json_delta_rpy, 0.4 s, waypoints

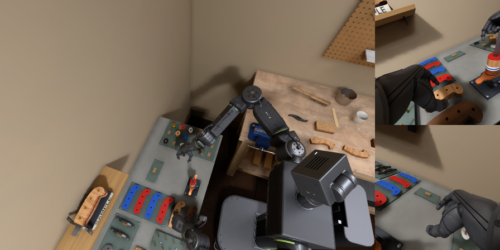R 537 -144 93, 3 43 -90, 100 -6 1, 26, tips 12 12 104, 12 66 105, 5 36 62, -9 33 55, -19 34 48. L 474 122 83, 0 -40 -92, -99 12 -5, 24, tips 13 -14 104, 13 -64 106, 6 -36 62, -8 -34 55, -18 -33 50. Base. Camera 409 237 1122, 14 -50 -86, -97 -25 -1

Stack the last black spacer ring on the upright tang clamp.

{"right": {"position": {"x": 130.1, "y": -117.6, "z": -50.9}, "rotation": {"roll": -0.8, "pitch": -1.1, "yaw": 0.8}, "thumb": {"thumb_x": 0.1, "thumb_y": -0.3, "thumb_z": 0.0}, "index": {"index_x": 0.0, "index_y": 0.2, "index_z": 0.0}, "middle": {"middle_x": 0.0, "middle_y": 0.0, "middle_z": 0.1}, "ring": {"ring_x": -0.1, "ring_y": 0.1, "ring_z": -0.5}, "little": {"little_x": 0.6, "little_y": -1.0, "little_z": 1.6}}, "left": {"position": {"x": -0.2, "y": 0.1, "z": 0.1}, "rotation": {"roll": 0.1, "pitch": 0.0, "yaw": 0.0}, "thumb": {"thumb_x": -0.1, "thumb_y": -0.1, "thumb_z": 0.0}, "index": {"index_x": -0.1, "index_y": -0.2, "index_z": 0.0}, "middle": {"middle_x": 0.0, "middle_y": -0.2, "middle_z": -0.3}, "ring": {"ring_x": 0.0, "ring_y": -0.1, "ring_z": -0.8}, "little": {"little_x": 0.1, "little_y": 0.0, "little_z": 0.1}}, "base": {"forward": -0.1, "left": -0.1, "turn_left": 0.0}}
